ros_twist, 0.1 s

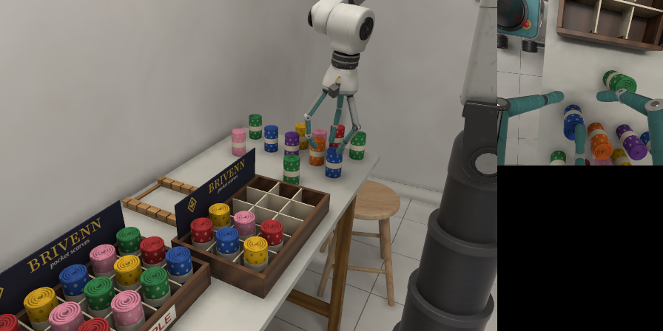R 335 -223 125, 12 -3 -99, 93 -36 12, 54, tips 0 -33 200, 29 17 200, -29 16 199. Base. Camera 28 640 531, 48 -75 -46, -85 -53 -2

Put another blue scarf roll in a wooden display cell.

twist: {linear: {x: 0.005, y: -0.174, z: -0.046}, angular: {x: -0.02, y: -0.06, z: -0.10}}
gripper: {position: 0.053}
thumb: {thumb_x: 0.000, thumb_y: 0.000, thumb_z: 0.000}
index: {index_x: 0.000, index_y: 0.000, index_z: 0.000}
middle: {middle_x: 0.000, middle_y: 0.000, middle_z: 0.000}
cmd_vel: {linear: {x: 0.000, y: 0.000}, angular: {z: 0.00}}
